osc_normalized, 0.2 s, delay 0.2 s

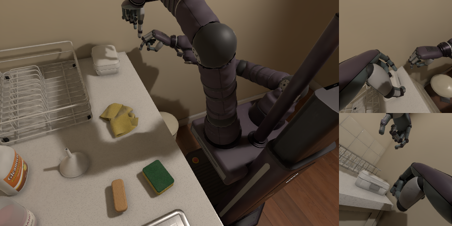R 590 316 981, 28 79 -55, 26 49 83, 0, tips 21 47 89, 16 42 141, 6 35 80, -9 32 70, -23 31 62. L 509 365 1125, 3 0 -100, -100 7 -3, 32, tips 15 -8 140, 15 -76 141, 6 -35 80, -9 -32 70, -23 -31 63. Camera -298 639 1570, 56 -34 -75, -43 -90 9

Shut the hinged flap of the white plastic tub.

done
